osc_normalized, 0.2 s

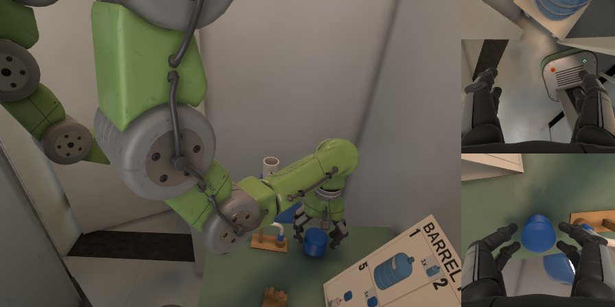R 432 -254 58, 0 0 -100, -49 87 0, 66, tips 18 -41 147, 18 41 147, -18 41 146, -18 -41 146. L 330 198 -24, 0 0 -100, -32 -95 0, 126, tips 18 74 147, 18 -74 147, -18 -74 147, -18 74 147. Base. Camera -76 -430 636, 61 58 -54, 69 -73 -1

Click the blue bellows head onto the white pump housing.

[0.001, 0.002, -0.011, 0.000, 0.000, 0.000, -0.05, 0.000, 0.000, 0.000, 0.000, 0.000, 0.000, 0.000, 0.000, 0.000, 0.000, 0.000, 0.000, 0.000, 0.000, 0.000, 0.000, 0.000, 0.000, -1.00, 0.000, 0.000, 0.000, 0.000, 0.000, 0.000, 0.000, 0.000, 0.000, 0.000, 0.000, 0.000, 0.000, 0.000, 0.000]
